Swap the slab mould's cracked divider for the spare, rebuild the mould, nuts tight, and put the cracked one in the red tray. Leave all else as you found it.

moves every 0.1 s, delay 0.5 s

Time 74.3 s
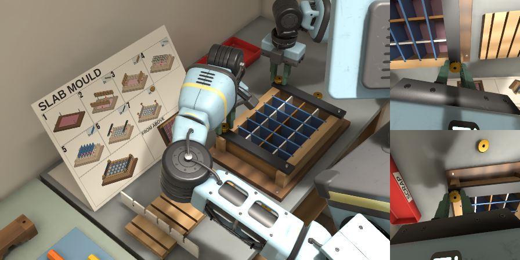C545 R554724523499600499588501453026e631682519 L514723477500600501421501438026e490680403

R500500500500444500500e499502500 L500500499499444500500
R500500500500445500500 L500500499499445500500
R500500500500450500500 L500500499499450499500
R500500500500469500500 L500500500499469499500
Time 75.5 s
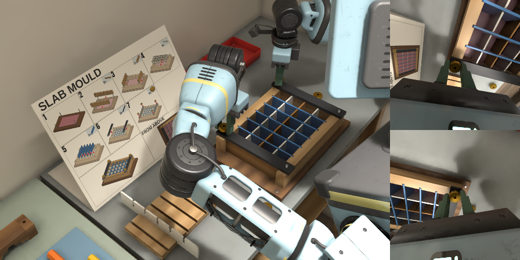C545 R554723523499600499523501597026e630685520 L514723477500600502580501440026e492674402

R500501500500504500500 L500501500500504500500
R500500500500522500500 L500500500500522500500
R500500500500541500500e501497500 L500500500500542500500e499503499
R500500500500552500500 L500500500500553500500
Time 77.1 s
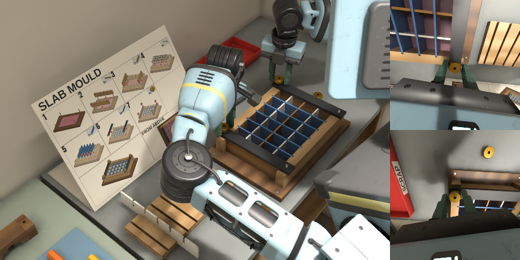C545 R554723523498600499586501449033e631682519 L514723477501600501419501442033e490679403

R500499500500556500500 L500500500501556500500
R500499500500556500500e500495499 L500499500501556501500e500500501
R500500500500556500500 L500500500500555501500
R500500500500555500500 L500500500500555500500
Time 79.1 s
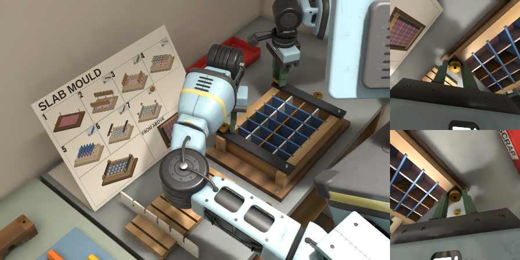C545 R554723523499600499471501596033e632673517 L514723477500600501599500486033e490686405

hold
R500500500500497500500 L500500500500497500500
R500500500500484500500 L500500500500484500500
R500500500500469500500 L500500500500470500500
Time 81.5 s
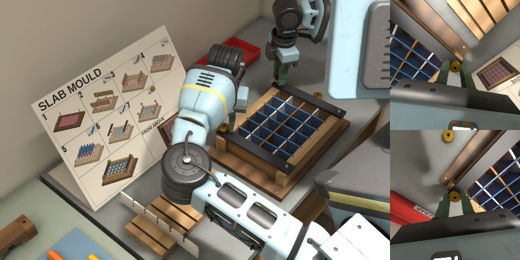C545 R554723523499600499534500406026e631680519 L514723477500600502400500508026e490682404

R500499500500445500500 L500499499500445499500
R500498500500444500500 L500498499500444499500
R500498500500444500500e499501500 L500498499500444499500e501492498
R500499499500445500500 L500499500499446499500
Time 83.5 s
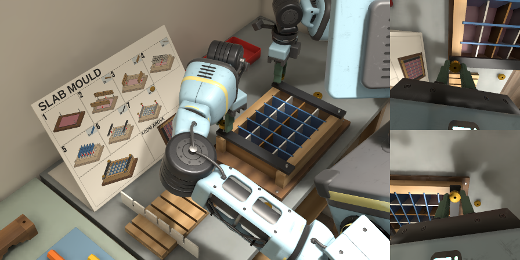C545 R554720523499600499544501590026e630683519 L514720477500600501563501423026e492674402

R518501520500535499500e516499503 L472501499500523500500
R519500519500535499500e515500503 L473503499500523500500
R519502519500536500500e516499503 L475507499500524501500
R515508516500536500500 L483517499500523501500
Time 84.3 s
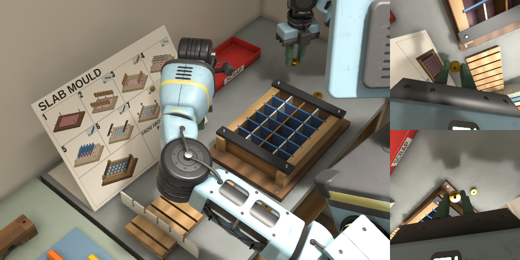C545 R567717536499600499596501528026e640681521 L496718476501600501518501402026e490675400

R500534500501530500500e504512502 L501526500500513500500
R500527499500524500500e503507501 L500520500500511500500
R500519500500517500500 L500512500500507500500
R500510500500509500500 L500506500
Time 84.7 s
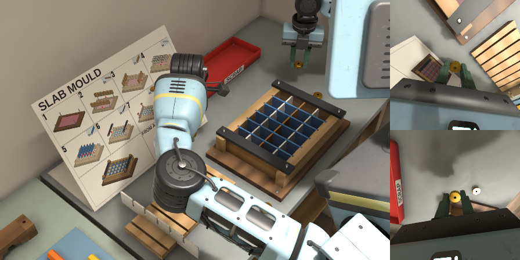C545 R571725540499600499597501476026e644684522 L492729476501600501487501401026e487681399

R500503500500503500500 L500502500501501500500
hold
L501499500500500500500
R500500500 L501500500
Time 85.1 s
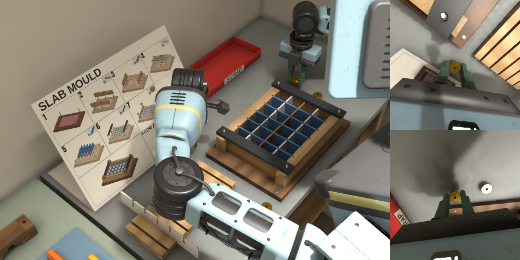C545 R570738540499600499580500440026e646689523 L492739476501600501469501405026e486686399

R500504500 L500504501
R500508500 L500509500
R500509500 L500509500
R500507500 L500507500
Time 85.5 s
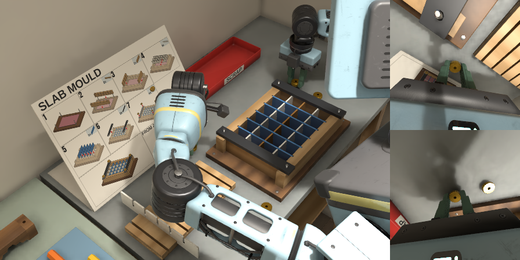C545 R570740540499600499577500436026e646690523 L492740476501600502467502406026e486687398

hold
hold
R500503500499500500518 L500502500500500500518
hold
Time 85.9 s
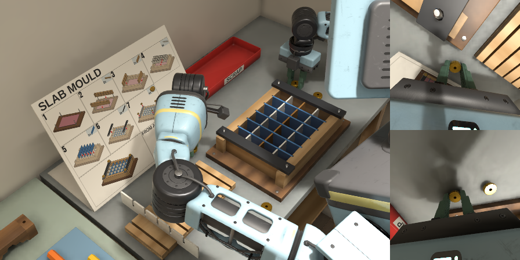C545 R570743540499600499577500436026e646691523 L492742476501600501467501406026e486688398

hold
hold
R500498499 L499499500
R500496500 L499497500
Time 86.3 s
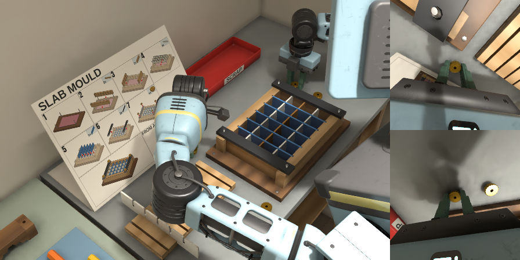C545 R570743540499600499577501436026e646692523 L492743476501600502467502406026e486689398

R500491500 L500492500
R500486500 L500486500
R500478500 L500480500
R500468500 L500475500
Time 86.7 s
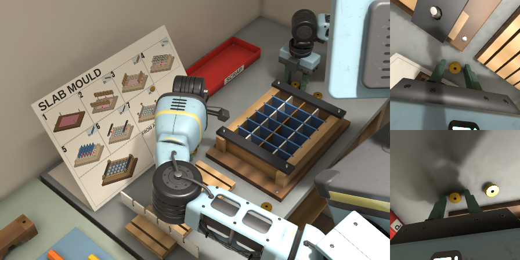C545 R570744540499600499577500436044e646692523 L492743476501600502467502406044e486689398

R501457499500498500500 L500468500
R501450496500495500500e495474496 L500462499
R501457489500486500500 L506460498500502500500
R501477481500474500500 L515466494499504500500
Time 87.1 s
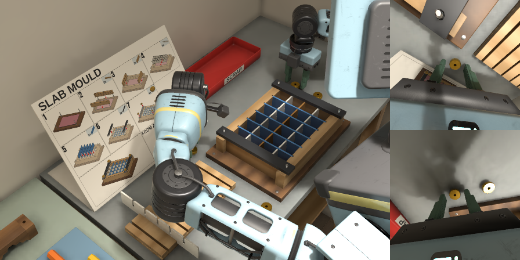C545 R570739540499600499577500436044e646691523 L492739476501600502467502406044e486688398

R502495475500466500500 L526478490499507500500
R502500473500463500500 L535490487500510500500e498491491
R502500473500463500500 L539498485500511500500e498493492
R501500473500463500500 L541500485500511500500
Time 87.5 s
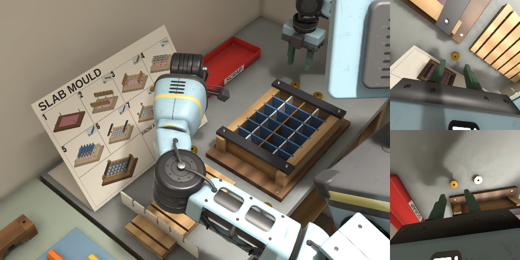C545 R571720539498600499581501441044e645683522 L492724476501600502467502406044e487681399

R501500473500463500500e502499500 L542500485500511500500
R501500473500464500500 L541500485500511500500
R502500473500464500500 L539502486500511499500
R502500473499463500500 L536507487500510499500
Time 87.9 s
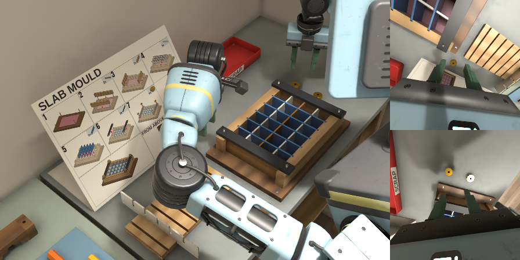C545 R572717529499600499599501487044e647681522 L505716471500600501456501410044e488676397

R501506477499468500500 L527513491500507500500
R500518484500478500500 L514518496500504500500
R500525491500488500500e503510502 L504520499
R500524496e503507502 L500518500
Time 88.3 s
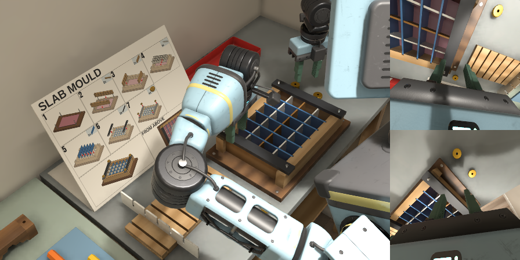C545 R572717518499600500594501535044e647681522 L520717465500600501443501418044e488674395

R500516499500499500500 L500512500
R500507500
L500501500
hold
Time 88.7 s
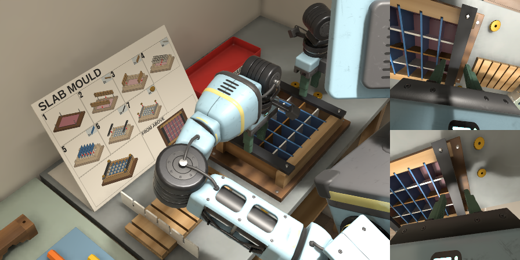C545 R573722508499600500567501574044e647685523 L532723461500600502434501425044e488676397

hold
hold
hold
hold
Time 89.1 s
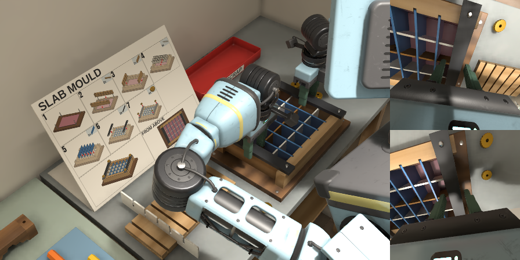C545 R573727507499600499565501576044e647687523 L532727461500600502434502425044e487678397

R500500500500500500460 L500500500500500500460
R500500500500500500460 L500500500500500500460
R500500500500500500460 L500500500500500500465
R500500500500500500472
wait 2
R500499500 L500499500
R500497500 L500496500
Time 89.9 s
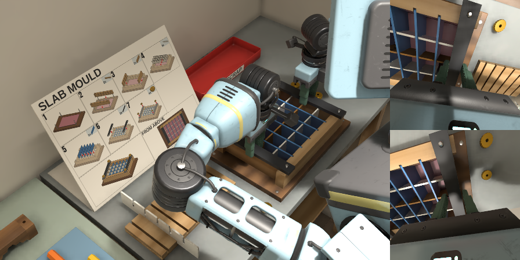C545 R573727507499600499565501576028e647687523 L532727461501600502434502425027e487678397

R500492500 L500491500
R500486500 L500487500
R500484500 L500485500
R500486500 L500486500
R500490500 L500490500
hold
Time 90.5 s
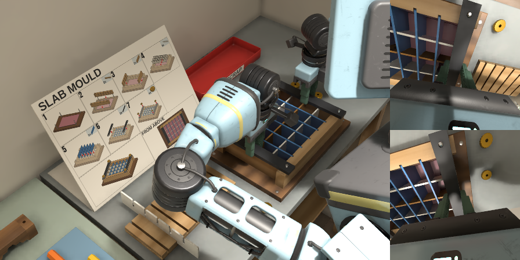C545 R573727507499600499565501576027e647687523 L532726461501600502434502425027e487678397

hold
hold
R496498504500506500500 L498497494499506500500
R491495508500514500500 L495494487500513500500
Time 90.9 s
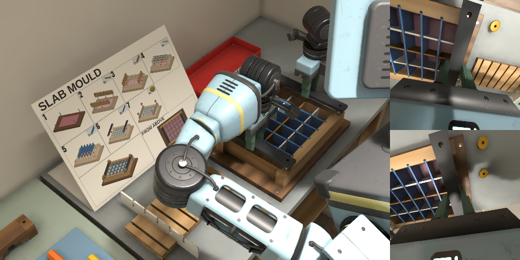C545 R573722507499600499565501576027e647684523 L532721461501600502434502425027e488675397

R484496513500523500500 L491495479500522500500
R479498517500530500500e485496497 L489498471500530500500
R477500520500534500500e482495496 L488500467500534500500
R477500521501535500500e481495495 L488501467500535500500
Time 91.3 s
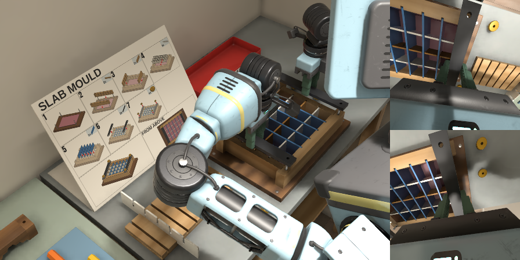C545 R573720507499600499565501576027e647684523 L532720461501600502434502425027e488675397

R476500521501535500500e479496494 L488501467500535500500
R476499521500535500500e477496493 L488500466500536500500
R476498520500535500500e475497492 L488499467500535500500
R477500520501535500500e474498491 L488500467499535500500
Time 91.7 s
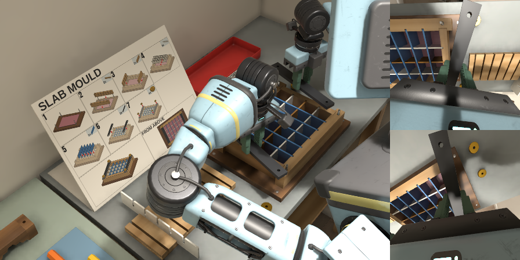C545 R568719512499600499582501557027e641683522 L529718455501600501418501443027e484676390

R476500521501535500500e474495488 L488501467499536500500
R477502520501534500500 L488503468500535500500e496509464
R480514516501528501500 L490515473500529500500
R485529511501520501500 L494530480500521500500
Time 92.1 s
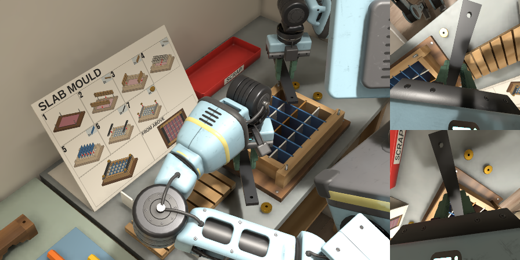C545 R556718522499600499600501501027e632681519 L523718438501600502400501499027e479680376

R493543507500512500500 L497542490499512500500
R497545503 L499544498
R500539501 L500538500
R500529500 L501529500
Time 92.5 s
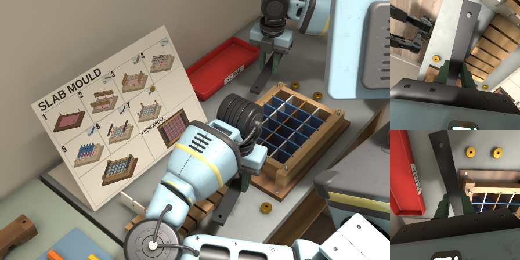C545 R546719531500600499587500450027e620679514 L517719424501600501413500549027e476685361

R500518499 L501518500
R500511499 L500511500
hold
R500501500 L500502500
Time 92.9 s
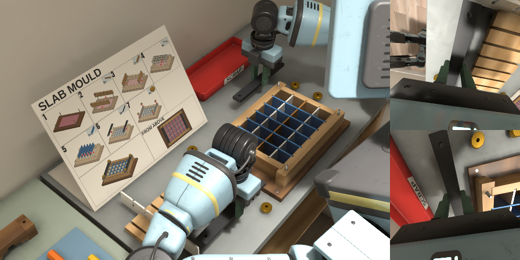C545 R542735534499600499575500434027e616687514 L516735419501600500425501566027e475693354

hold
hold
R500501500500500500510 L500502500501500500510
R500501500500500500509 L500502500501500500509
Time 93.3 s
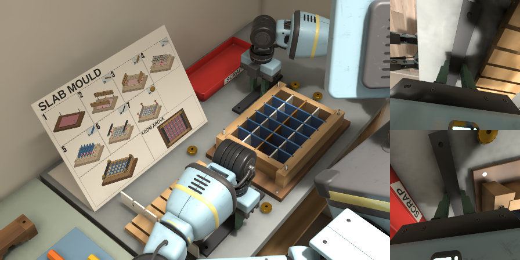C545 R542744534499600499575501434027e617692515 L516744419501600500425500566027e475698353

hold
hold
R500499501 L499500501
R500496501 L499498501
R499492500 L499493500
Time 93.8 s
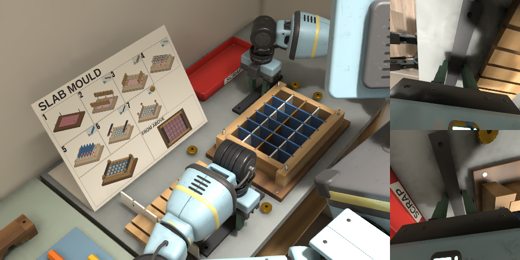C545 R542744534499600499575500434037e617692515 L516744419501600501425500566036e475698353

R500487500 L500486500e500489500
R500482500 L500478500e500486501
R501479500 L500468500
R500476499 L501459502500502500500
R500470500e497482497 L502453505499505500500
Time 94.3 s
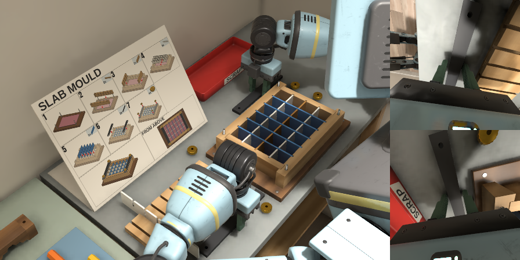C545 R542744534499600499575500434036e617692515 L516744419501600501425500566036e475698353

R502468501e498481496 L507462514499513500500
R504466502e501481496 L515480527500525500500
R511473503 L520495536500533500500e504490544
R521483507 L522500538500536500500e507488544
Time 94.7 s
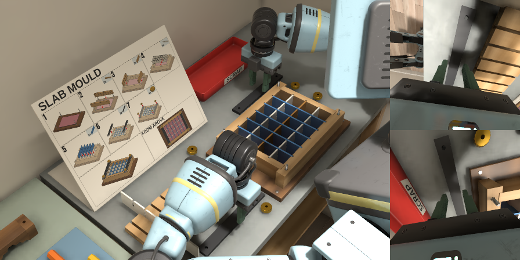C545 R542738534499600499575501434036e617689515 L516737419501600501425500566036e475693353

R530493510 L522499538501535500500e510491544
R533498510 L522499539501535500500e511498544
R533500510 L521500538501536500500e514494541
R533501510 L521501538501536500500e517490539
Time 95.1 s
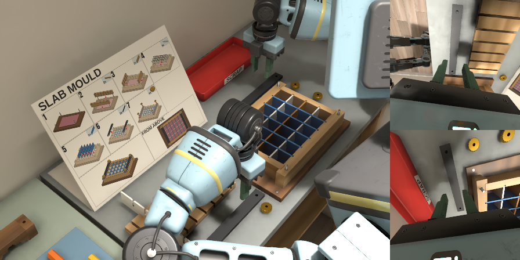C545 R543723534499600499576501434036e616681513 L519719425501600501440500580036e476686364

R533500510 L521499538501535500500e518494538
R533501510 L521500538500536500500e520500539
R533501511 L520505535501533500500e519503534
R532500511 L517514530501528500500e516509528
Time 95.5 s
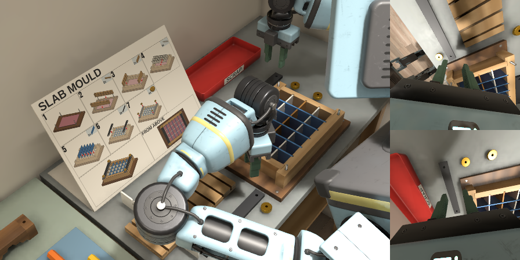C545 R554718538498600500575501434036e627679518 L529718441501600501488499599036e480682383

R530502509 L511522520501519500500
R525505507 L505527509500509500500
R517508505 L501527502
R508509502 L500524500
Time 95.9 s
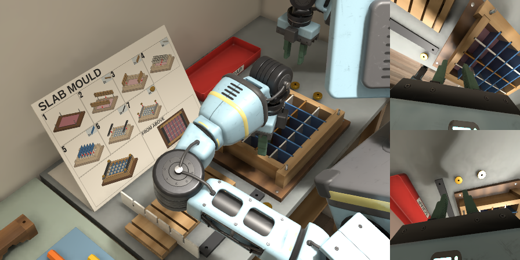C545 R568719542498600500576501434036e642680521 L538719458501600500541499591036e488680400

R503508501 L499516499
R501504500499500500500 L499507499
R500501500 L500502500
hold
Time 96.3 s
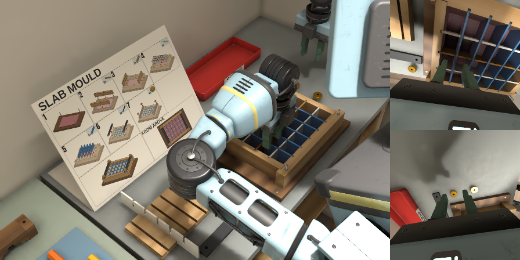C545 R581720546498600500576501434036e653682523 L544727467501600500566499575036e493685409

hold
hold
hold
hold
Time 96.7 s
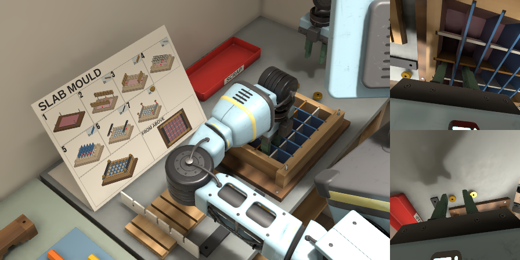C545 R583723547499600499576501434036e656684523 L543734467501600500566499575036e492689409

L500500500500500500464
hold
hold
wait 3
L500498500
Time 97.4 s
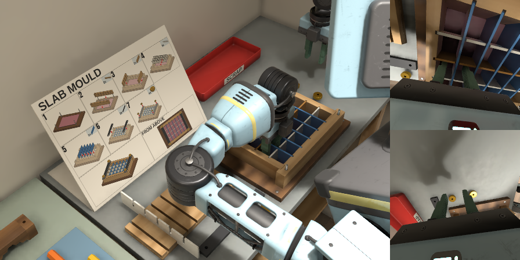C545 R583723547498600499576500434036e656684523 L544734467501600501566499575036e493689409

L500494500
L500488500
L500480500
L500474500
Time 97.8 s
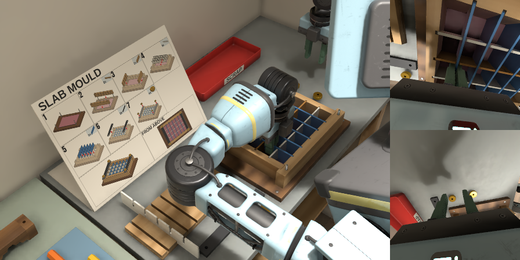C545 R583723547498600499576500434036e656684523 L543734467501600501566499575003e492689409

L500470500
L500471499
L500476500e504481499
L500484500e503481497
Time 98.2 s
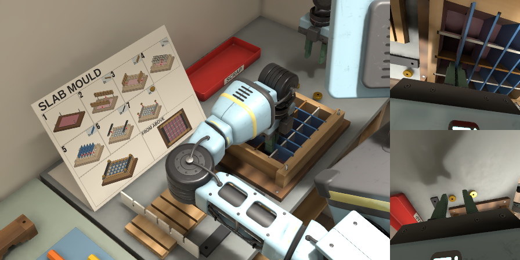C545 R583723547498600499576500434036e656684523 L543732467501600501566499575003e493688409

L500492500
hold
hold
L490501494
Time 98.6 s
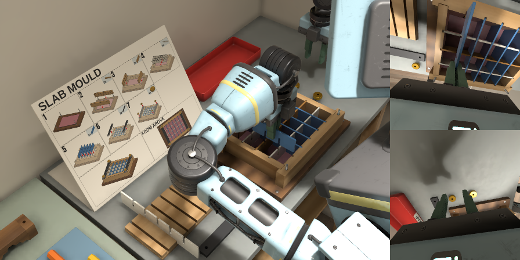C545 R583723547498600499576500434036e656684523 L543718467501600501566499575003e494682409

L479501488
L467501481
L459501476e478503464
L455500473e479495456
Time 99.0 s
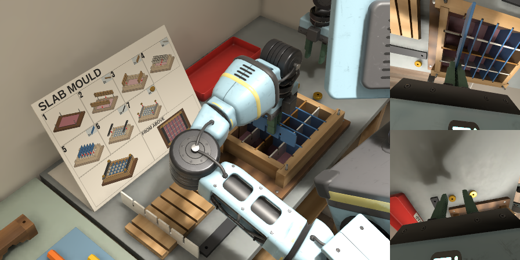C545 R583723547498600499576501434036e656684523 L543715467501600500566499575003e495677408

L454501473e482496456
L456506474499499500500e484506460
L461514477e487511466
L476523486
